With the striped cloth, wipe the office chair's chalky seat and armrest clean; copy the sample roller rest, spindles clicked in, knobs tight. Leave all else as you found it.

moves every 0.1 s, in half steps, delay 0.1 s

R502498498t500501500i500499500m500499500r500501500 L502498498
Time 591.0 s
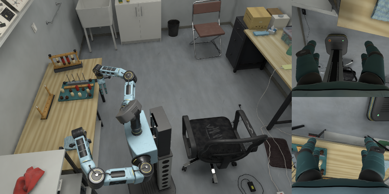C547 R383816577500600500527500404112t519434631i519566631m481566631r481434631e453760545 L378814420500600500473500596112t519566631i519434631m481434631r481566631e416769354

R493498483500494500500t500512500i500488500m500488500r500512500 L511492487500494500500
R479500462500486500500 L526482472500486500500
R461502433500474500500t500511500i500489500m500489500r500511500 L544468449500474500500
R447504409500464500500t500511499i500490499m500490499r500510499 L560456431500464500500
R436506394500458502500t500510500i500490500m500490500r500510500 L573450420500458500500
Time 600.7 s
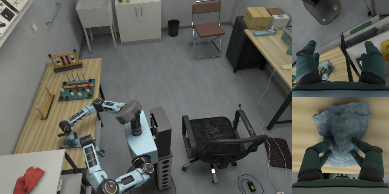C547 R328859467500600500487500599038t518481631i519535631m481535631r481469631e389801514 L400799397500600500459500409112t519566631i519434631m481434631r481566631e438749330

hold
Rt500505500
Rt500506499
Rt500506499
Rt500506499
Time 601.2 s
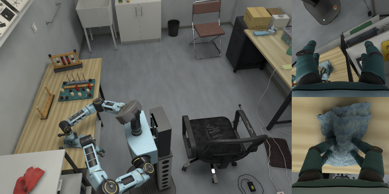C547 R328859467500600500487500599033t518485631i519535631m481535631r481470631e389801514 L400799397500600500459500409112t519566631i519434631m481434631r481566631e438749330

R502504500t500505500
Rt501505500
Rt501505500
Rt501506499
Rt500507499
hold
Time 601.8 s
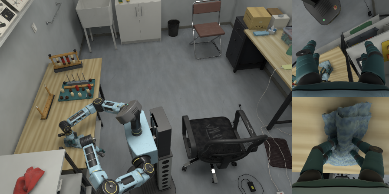C547 R328859466500600500487500599027t519491632i519535631m481535631r481470631e389801514 L400799397500600500459500409112t519566631i519434631m481434631r481566631e438749330

R502502502t500506499
Rt500502499i500498500m500498500r500502500
R502504502t500511494i500481497m500481497r500518496
Rt500519488i500467490m500467490r500531489
Rt500523485i500460484m500461485r500536484
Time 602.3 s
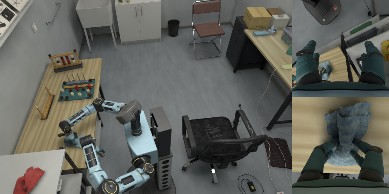C547 R328860467500600500487500599012t518499628i519527630m481522629r481483628e389801514 L400799397500600500459500409112t519566631i519434631m481434631r481566631e438749330

Rt500521487i500464485m500470487r500527487
Rt500522488i500465485
Rt500522487
Ri500465484
R502502500500500500500t500522486i500463483m500473487r500522488
hold
hold
hold
hold
hold
Rr500522487
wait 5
R502490500 L495482518510492503500
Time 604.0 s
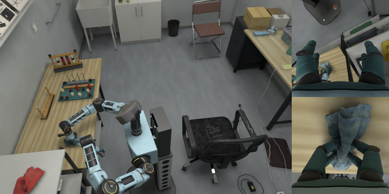C547 R328859467500600500487500599009t519501629i519526630m481518628r481490627e389801514 L400799397500600500459500409112t519566631i519434631m481434631r481566631e438749330

R502474500 L489464533520482506500
R502454500500502500500 L484450545525476508500
R504434500500506500500 L484444547527474508500
R506410502500518500500 L482442547527476508500
R511396507500532500500 L480440545527476508500
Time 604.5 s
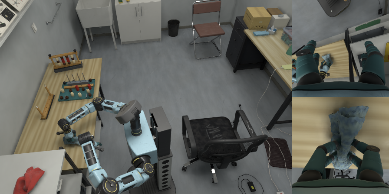C547 R328849467499600500490500600009t518501629i519526630m481518628r481490627e388797515 L396789406494598516474514404112t519566631i519434631m481434631r481566631e438747332

R521402518500540498500 L476438542529474508500
R532418529500544498500 L477440540527476508500
R543434540500544498500 L486458529520484506500
R549442544500546498500m500472486 L495480514510492503500
R552444548500546498500
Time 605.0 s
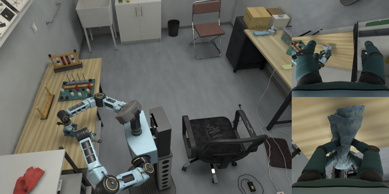C547 R335831474499600499522501598009t517501629i519526630m481518628r481491627e392792523 L392779414486594530487529405112t519566631i519434631m481434631r481566631e438745334

R552444548502546498500i500463483
R552444548502546498500
R552446546500544498500
R545454540500538498500
R536464531500530498500
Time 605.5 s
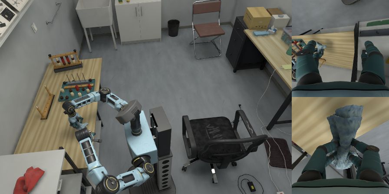C547 R346820484499600500552501586008t517501629i519525630m481517628r481491627e401789532 L392779414486594531488529405112t519566631i519434631m481434631r481566631e438746334

R523478518
R511488507
hold
R502498500500504500500
hold
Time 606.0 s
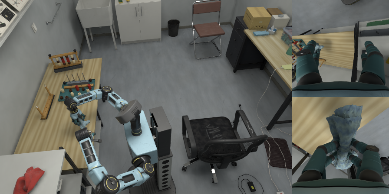C547 R348817486500600500558500582008t517501629i519525630m481517628r481491627e402788534 L392779414486594531488529405112t519566631i519434631m481434631r481566631e438746334

hold
hold
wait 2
B498495505
B496486515
B493476526
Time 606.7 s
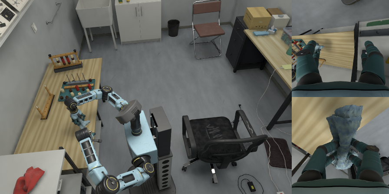C547 R348817486500600500557500582008t517501629i519525630m481517628r481491627e401788535 L392779414485594531489529405112t519566631i519434631m481434631r481566631e440745336

B490466535
B488458543
L502498506 B487451550
B486446556
B485442560
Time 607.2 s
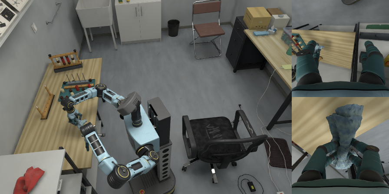C547 R340817487500600500544500590008t517501629i519525630m481517628r481491627e382788545 L395779424481594528504529404112t519566631i519434631m481434631r481566631e456745355

B485440562
B485440562
B485441560
B485445557
B487450552
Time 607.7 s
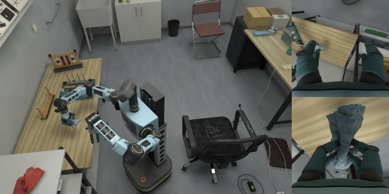C547 R327817487500600500522500598008t518501629i519525630m481517628r481491627e356788552 L395779438475594523526529408112t519566631i519434631m481434631r481566631e471746385

B488456546
B490464538
B492473528
B495483518
R506498498500498500500 B498493508
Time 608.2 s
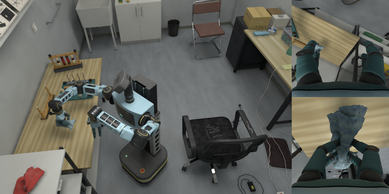C547 R319817485500600500508500600008t519501629i519525630m481517628r481491627e340788553 L394779446472594519539529413112t519566631i519434631m481434631r481566631e477746402

B496499504
R504498498 B490500509
B481499517
B473498525
B465498532
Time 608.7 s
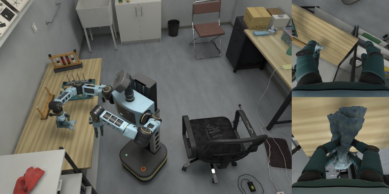C547 R324818483500600500503500600008t519501629i519525630m481517628r481491627e343788554 L400779448471594518543529415112t519566631i519434631m481434631r481566631e487745410

B459497538
B452496544
B447496550
B442495555
R504496502 B438494558
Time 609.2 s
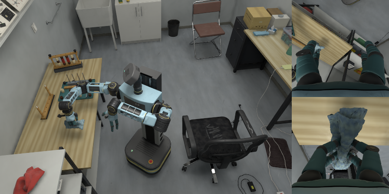C547 R345817482500600500486500599007t519501629i519525630m481517628r481491626e352788554 L426779460468594512557529423112t519566631i519434631m481434631r481566631e519745438

B434494561
B432493563
B431493564
B431493565
B432493564
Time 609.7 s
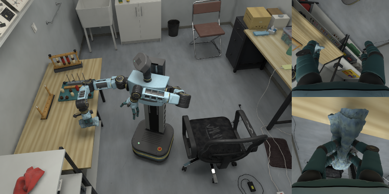C547 R374817486500600500463500593007t520502629i519525630m481517628r481491626e364788558 L459779484466594504573529439112t519566631i519434631m481434631r481566631e554745486

B433493563
B436494560
B439495557
B443495553
B449495548
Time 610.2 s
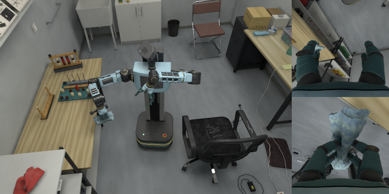C547 R404817497500600500441500581007t520502629i519525630m481516628r481492626e375788563 L485779517466594496586529459112t519566631i519434631m481434631r481566631e576746536

B455496542
B461497536
B468498530
B476499523
B484499515
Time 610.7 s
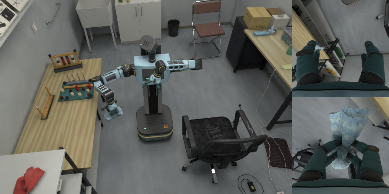C547 R416817506500600500431500573007t520502629i519525630m481516628r481492626e380788568 L495779535467594492591529470112t519566631i519434631m481434631r481566631e583746567

B492500507
B497503504
B498509509
R506498502500498502500 B497517517
B494526526
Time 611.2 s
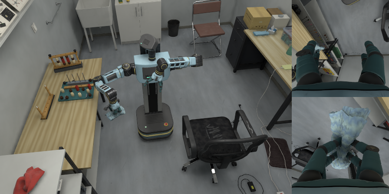C547 R422818506501600500429500570007t520502629i519525630m481516628r481492626e386788566 L500779538468594491592529474112t519566631i519434631m481434631r481566631e589746574

R507494507 B491534534
B489541541
B488548548
B486554554
B484558559
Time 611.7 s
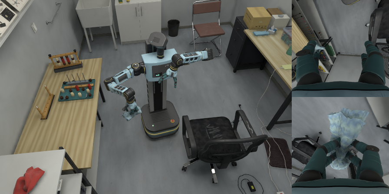C547 R463817505500600500419500558007t520502629i519525630m481516628r481492626e420788559 L535779549469594486595529488112t519566631i519434631m481434631r481566631e620745600

B483561563
R502496506 B482564565
B481566566
B481566567
B482565566
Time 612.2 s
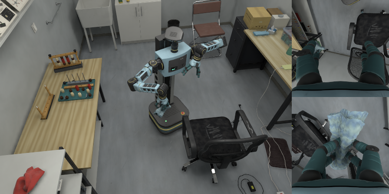C547 R527817517500600500407500536007t521502629i519525630m481516628r481492626e473788558 L586779577474594479595529512112t519566631i519434631m481434631r481566631e656745648

B483564564
B483561561
B484556557
B486551552
B488545545
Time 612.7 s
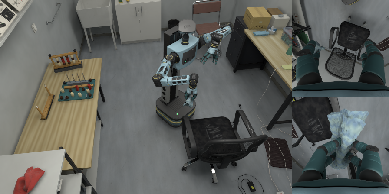C547 R584817543500600500401500514006t521502629i519525630m481516628r481492626e520788569 L627779615479594473590529533112t519566631i519434631m481434631r481566631e678745698

Ri500464483 B490538538
B493530531
B495522523
B497514514
hold
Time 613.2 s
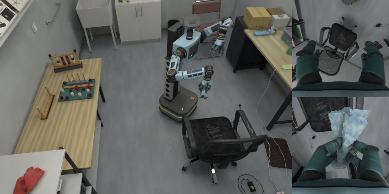C547 R611817561500600500400500501006t521502629i519525630m481516628r481492626e541788578 L645779638483594470585530544112t519566631i519434631m481434631r481566631e684745722

hold
hold
hold
hold
hold
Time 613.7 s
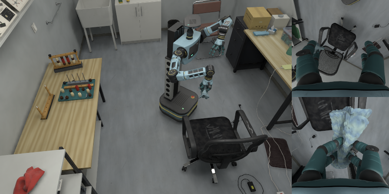C547 R611817561500600500400500501006t521502629i519525630m481516628r481492626e541788578 L645779638483594471585529545112t519566631i519434631m481434631r481566631e684745722

B502501500
B507504499
B515508497
B523512495
B530516494
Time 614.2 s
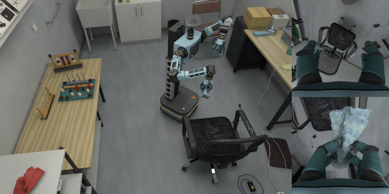C547 R615817560500600500400500502006t521502629i519525630m481516628r481492626e547788577 L649778637483594471585529544112t519566631i519434631m481434631r481566631e691746720

B537520493
B542523492
B547526491
B552528490
B555529489
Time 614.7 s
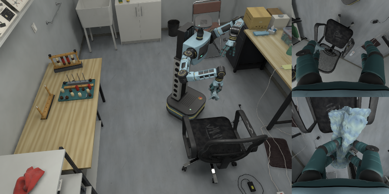C547 R636817554500600500400500505006t521502629i519525630m481516628r481492626e570788573 L673779630482594471586529541112t519566631i519434631m481434631r481566631e719746711

B556530489
B557531489
B557531489
B556530490
B554529490
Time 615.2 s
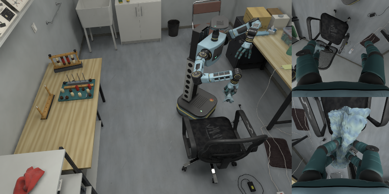C547 R665817544500600500400500509006t521502629i519525630m481516628r481492626e599788566 L705779619481594472588529538112t519566631i519434631m481434631r481566631e754745698

B550527490
B545524491
B540521493
B534518494
B527515494
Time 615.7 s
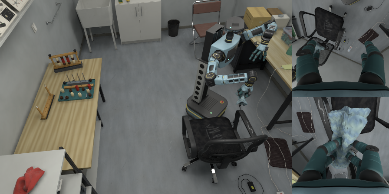C547 R688817536500600500401500512006t521502629i519525630m481516628r481492626e621788560 L730779609480594473589529535112t519566631i519434631m481434631r481566631e780745688

B520511496
B512507498
hold
hold
hold
